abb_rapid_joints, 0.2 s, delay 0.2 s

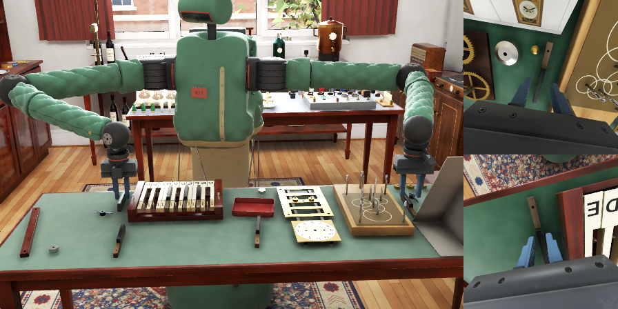R joints 91 56 -102 124 84 -80 60, 624 -229 827, 0 0 -100, -14 99 0, 22. L joints 92 91 -99 105 -92 83 18, 597 697 853, 0 0 -100, 5 -100 0, 40. Torso joints 576. Base. Camera 2026 288 1490, -93 -10 -34, -10 99 -1
T_ROB_R: MoveAbsJ [91.0,56.4,-102.3,124.0,83.8,-80.0,60.2], vmax, fine, tool0;
T_ROB_R: g_MoveTo 22.1;
T_ROB_L: MoveAbsJ [91.8,90.7,-98.6,105.2,-92.1,83.0,17.8], vmax, fine, tool0;
T_ROB_L: g_MoveTo 39.9;
Set_torso [576.0];
Set_base [0.0,0.0,0.0];

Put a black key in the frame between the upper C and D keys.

T_ROB_R: MoveAbsJ [90.7,56.3,-102.5,123.8,83.4,-79.8,60.2], vmax, fine, tool0;
T_ROB_R: g_MoveTo 0.1;
